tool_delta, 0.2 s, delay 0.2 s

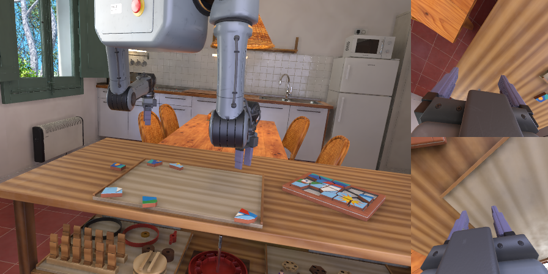R 171 349 1062, 1 100 0, -63 0 -78, 55. L -284 290 1483, 0 100 0, 26 0 -96, 94. Base. Camera 423, 2 23 97, 100 -7 0

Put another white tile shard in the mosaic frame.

R404539499500499496500 L500500500 B500500500
